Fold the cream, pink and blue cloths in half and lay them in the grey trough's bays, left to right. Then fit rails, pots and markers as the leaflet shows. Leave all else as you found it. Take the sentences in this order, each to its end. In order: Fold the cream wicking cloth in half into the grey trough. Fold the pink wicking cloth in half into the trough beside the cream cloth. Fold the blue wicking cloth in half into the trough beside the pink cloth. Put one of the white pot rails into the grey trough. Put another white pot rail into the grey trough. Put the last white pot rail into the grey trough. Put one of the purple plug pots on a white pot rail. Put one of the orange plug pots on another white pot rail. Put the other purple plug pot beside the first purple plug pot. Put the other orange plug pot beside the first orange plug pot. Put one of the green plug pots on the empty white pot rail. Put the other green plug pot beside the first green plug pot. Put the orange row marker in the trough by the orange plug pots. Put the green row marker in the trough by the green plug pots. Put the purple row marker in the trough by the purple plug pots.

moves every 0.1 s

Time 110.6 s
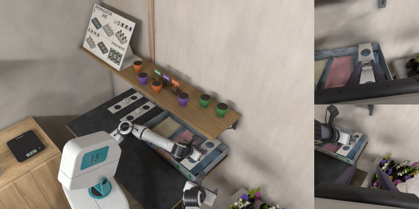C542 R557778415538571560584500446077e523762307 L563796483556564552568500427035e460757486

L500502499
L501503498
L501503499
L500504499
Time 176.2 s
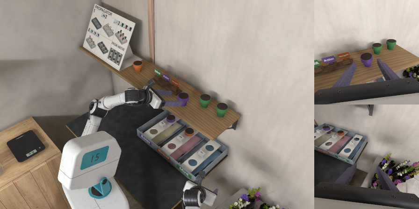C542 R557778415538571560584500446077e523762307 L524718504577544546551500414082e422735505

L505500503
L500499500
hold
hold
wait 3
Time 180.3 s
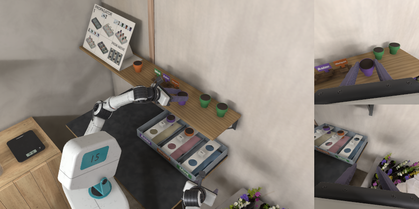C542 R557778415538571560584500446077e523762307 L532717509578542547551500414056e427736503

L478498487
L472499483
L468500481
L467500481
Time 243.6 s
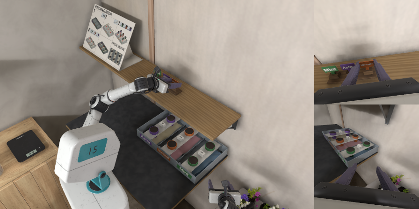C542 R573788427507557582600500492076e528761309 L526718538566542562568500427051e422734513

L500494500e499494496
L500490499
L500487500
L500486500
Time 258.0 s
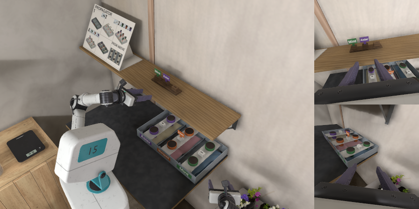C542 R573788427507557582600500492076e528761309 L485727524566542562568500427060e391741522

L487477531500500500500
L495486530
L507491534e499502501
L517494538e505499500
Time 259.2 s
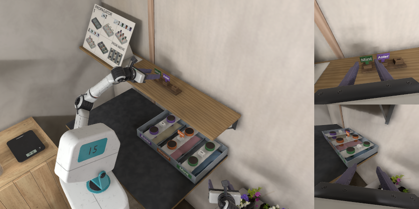C542 R573788427507557582600500492076e528761309 L496718559566543561568500427060e399742523

hold
L501500501
hold
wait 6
L502500502
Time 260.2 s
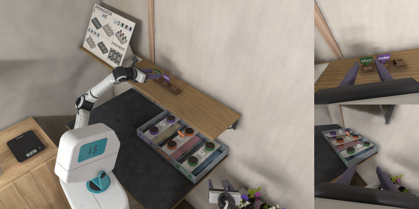C542 R573788427507557582600500492076e528761309 L498718560566542562568501427060e399742523

L504500504
L506500505
L507500506
L506500505
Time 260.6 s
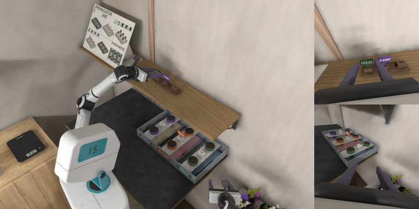C542 R573788427507557582600500492076e528761309 L500718562566543562568500427060e401742522

L505500504
L503500503
L502500502
hold
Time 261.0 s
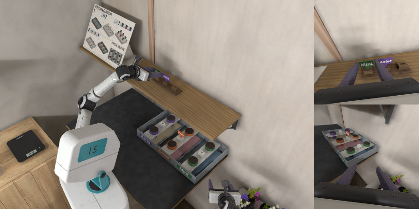C542 R573788427507557582600500492076e528761309 L502718563566543562568500427060e403741522

hold
hold
L500500500500500500496
hold
hold
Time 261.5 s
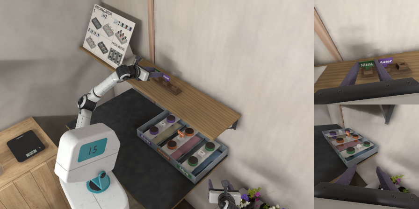C542 R573788427507557582600500492076e528761309 L502718563566542562568501427056e403741522

L500500500500500500496
hold
L500500500500500500496
hold
L500500500500500500496
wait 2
L500496500
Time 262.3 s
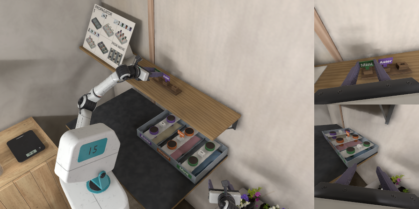C542 R573788427507557582600500492076e528761309 L502718563566543562568501427051e403741522

L499493500499499499500
L499490500
L500487500
L501485500
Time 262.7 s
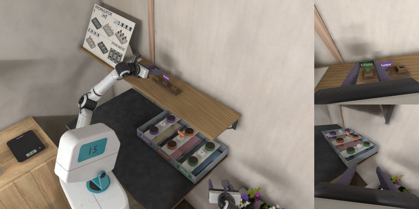C542 R573788427507557582600500492076e528761309 L501713563566543562568499427051e404739521

L500485499
L495487495501500500500
L490489491
L482492484
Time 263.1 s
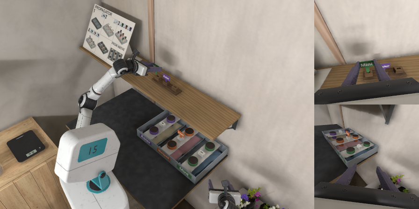C542 R573788427507557582600500492076e528761309 L499708560566542562568500427051e405736519

L476496477
L471500472
L470503469e477501501
L471505467e478500500
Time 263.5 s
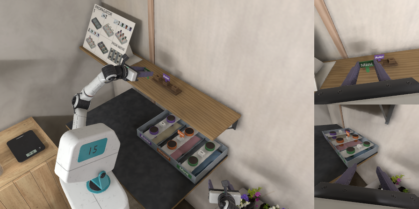C542 R573788427507557582600500492076e528761309 L488707549566541562568500427051e396737520

L474507467
L482508473
L490509478
L499514479
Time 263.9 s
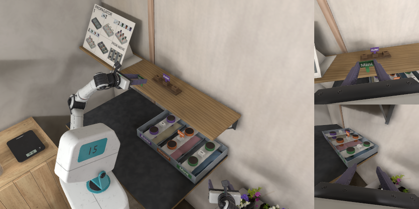C542 R573788427507557582600500492076e528761309 L479711536566541562569500427051e390738520

L507519477
L514525473
L518529470
L521532468
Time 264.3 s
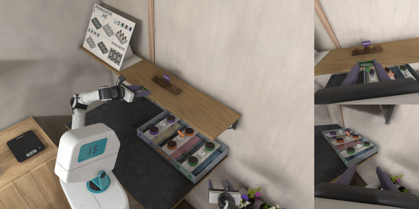C542 R573788427507557582600500492076e528761309 L486723524566541562569500427051e393739521

L524534466
L526535466e523494496
L526533467
L526530469
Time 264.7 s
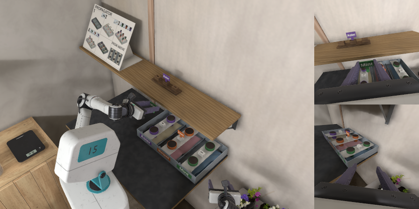C542 R573788427507557582600500492076e528761309 L497738509566542562569500427051e403737520

L527528472
L528526473
L530524473
L533523474e536496484
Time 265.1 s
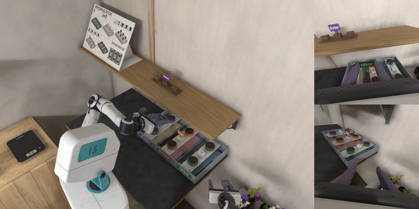C542 R573788427507557582600500492076e528761309 L510749497566542562569500427051e419735515

L534522475
L535522476
L536522477
L535522479
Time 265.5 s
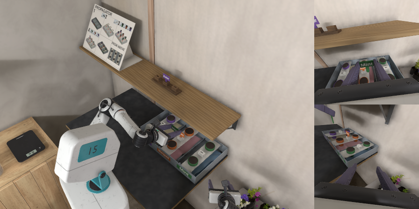C542 R573788427507557582600500492076e528761309 L526759487566542562569500427051e435736507

L534520481
L533519485
L531519487
L529519490
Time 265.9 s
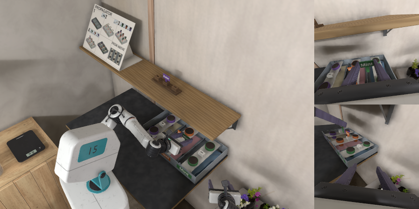C542 R573788427507557582600500492076e528761309 L540768480566542562569500427051e448739499

L528518493
L530517499
L532517503
L532516506
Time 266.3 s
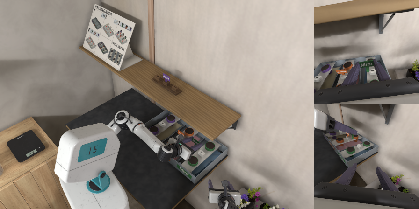C542 R573788427507557582600500492076e528761309 L552774480566543562569500427051e456745493

L530515507e511509489
L523514506
L514513505
L507512503
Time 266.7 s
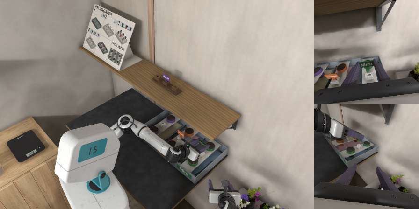C542 R573788427507557582600500492076e528761309 L562782483566542562568500427051e460749489

L502511501500500500500
L500510500
L499509500
L500506500
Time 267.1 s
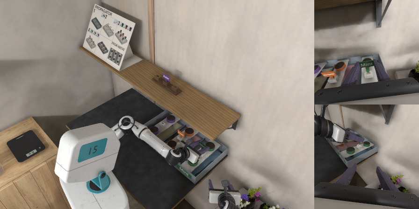C542 R573788427507557582600500492076e528761309 L563786483566542562568499427051e461751490

hold
hold
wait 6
L500502500
L500505500
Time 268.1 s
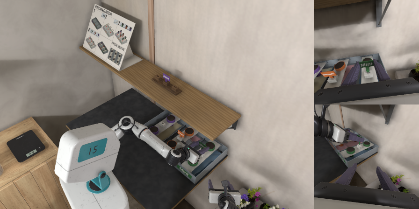C542 R573788427507557582600500492076e528761309 L563786483566542562568499427051e461752490

L500506500
L500505500
L499503500
hold
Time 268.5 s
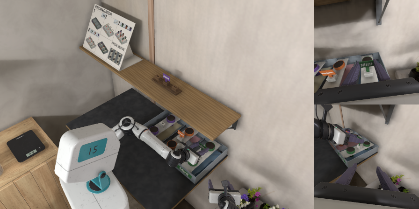C542 R573788427507557582600500492076e528761309 L563788483566542562568500427051e461753490

hold
hold
L501504500
L500507500
L500508500
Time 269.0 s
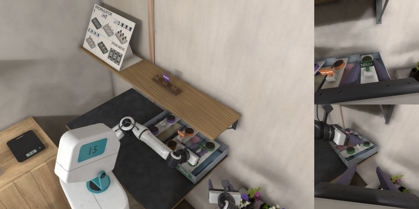C542 R573788427507557582600500492076e528761309 L563790483566542562568499427051e461754490

L500508500
L500507500
L500505500
L500504500
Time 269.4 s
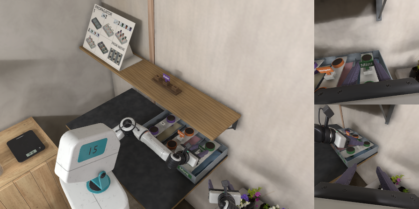C542 R573788427507557582600500492076e528761309 L563793483566542562568500427051e461755490

L500503500
L500505500
L500506500
L500508500
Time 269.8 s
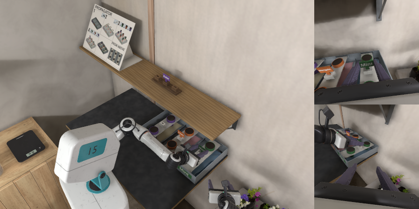C542 R573788427507557582600500492076e528761309 L563793483567541562568499427051e462755490

L500509500
L500510500
L501511500
hold
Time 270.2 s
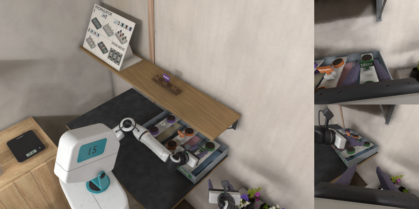C542 R573787427507557582600500492076e528761309 L562793483567540562569499427051e462756490

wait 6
L501508500
L500506500
L500503500
L500501500
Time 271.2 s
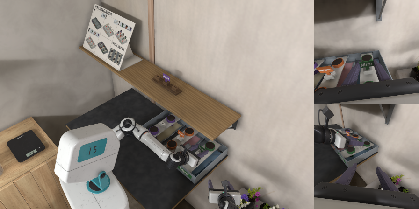C542 R573788427507557582600500492076e528761309 L563793483567541562568499427051e462755490

L500499500
L500497500
hold
hold
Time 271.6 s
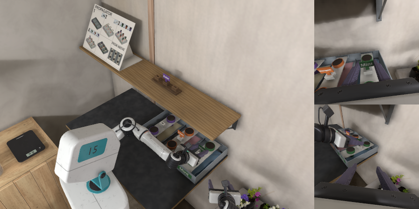C542 R573788427507557582600500492076e528761309 L563792483566542562568499427051e461755490

hold
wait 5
L500501500
L500502500
L500503500
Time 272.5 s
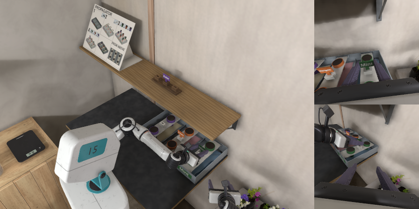C542 R573788427507557582600500492076e528761309 L563793483566542562568499427051e461755490

L500503500
hold
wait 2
L500501500500500500510
L500501500500500500509
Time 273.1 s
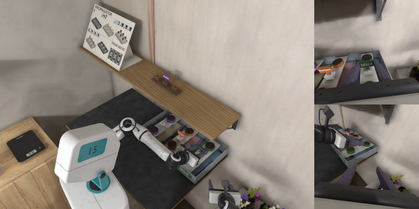C542 R573788427507557582600500492076e528761309 L563793483566542562568499427051e461755490

hold
hold
hold
hold
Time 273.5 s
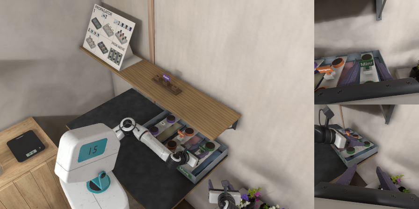C542 R573788427507557582600500492076e528761309 L563793483566542562568500427060e461755490

hold
hold
L497499497
L494497494500500501500
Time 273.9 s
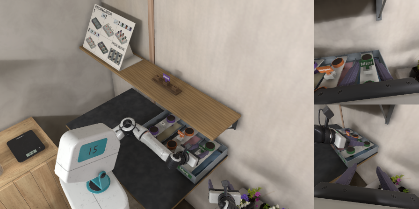C542 R573788427507557582600500492076e528761309 L562793482566542562568500427060e461755490

L491494492
L490491491500501500500
L488486491
L486482490
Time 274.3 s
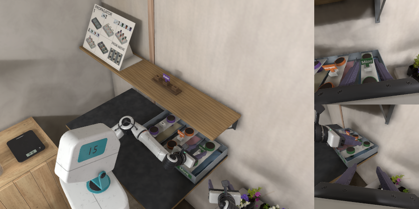C542 R573788427507557582600500492076e528761309 L558789479567542561568500426060e460752491

L483477490
L480471491
L479469493
L479469496
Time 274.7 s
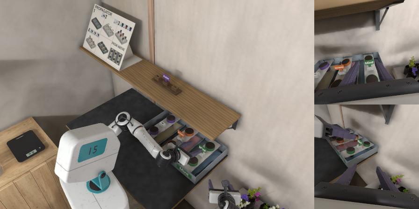C542 R573788427507557582600500492076e528761309 L549777475567542561568500426060e457745492

L476470500
L473470505e482480509
L469470510
L466470513
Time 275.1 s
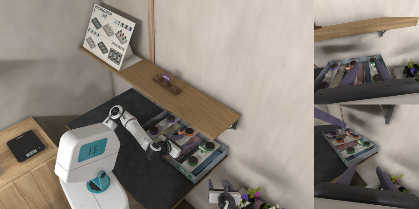C542 R573788427507557582600500492076e528761309 L537763476567542561567500426060e448737496

L464470518
L464470521e462479516
L465470523e459479515
L466469525e461488517
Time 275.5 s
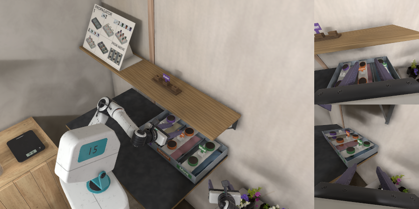C542 R573788427507557582600500492076e528761309 L521750485567542561567500426060e432730504

L469471528
L471471529
L472469531
L473468534
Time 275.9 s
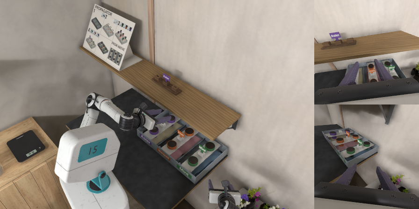C542 R573788427507557582600500492076e528761309 L508737497567542561567500426060e417729512

L473468535
L474470535
L477473534
L481478532
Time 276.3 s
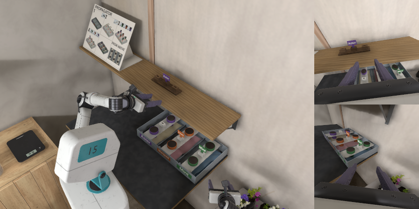C542 R573788427507557582600500492076e528761309 L496723513567542561568500426060e404732516

L487484530
L493489530e487505504
L504493535e493505503
L514494539
